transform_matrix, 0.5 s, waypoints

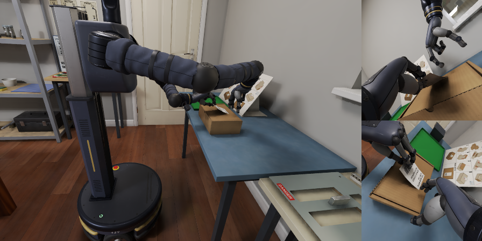R 631 -91 877, -1 -14 -99, 7 99 -14, 77, tips 15 1 124, 24 93 125, 6 93 125, -10 41 66, -21 39 60. L 547 3 866, 81 17 -56, -56 -6 -82, 0, tips 15 -41 124, 24 -51 125, 6 -53 125, -10 -43 56, -22 -41 51. Base. Camera 231 -846 1182, 14 89 -44, 99 -13 6
right matrix: -0.998 0.069 -0.009 0.631 0.070 0.987 -0.142 -0.091 0.000 -0.142 -0.990 0.877; gripper: 0.077; thumb: 0.015 0.001 0.124; index: 0.024 0.093 0.125; middle: 0.006 0.093 0.125; ring: -0.010 0.041 0.066; little: -0.021 0.039 0.060
left matrix: 0.176 -0.564 0.807 0.547 -0.983 -0.060 0.173 0.003 -0.049 -0.824 -0.565 0.866; gripper: 0.000; thumb: 0.015 -0.041 0.124; index: 0.024 -0.051 0.125; middle: 0.006 -0.053 0.125; ring: -0.010 -0.043 0.056; little: -0.022 -0.041 0.051
base: 0.000 0.000 0.000

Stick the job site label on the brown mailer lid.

right matrix: -0.998 0.069 -0.008 0.624 0.070 0.988 -0.140 -0.048 -0.002 -0.141 -0.990 0.860; index: 0.025 0.093 0.125
left matrix: 0.173 -0.630 0.757 0.541 -0.983 -0.063 0.172 0.002 -0.061 -0.774 -0.630 0.849; thumb: 0.017 -0.054 0.119; index: 0.022 -0.045 0.122; middle: 0.006 -0.048 0.123; ring: -0.011 -0.043 0.056; little: -0.021 -0.041 0.051
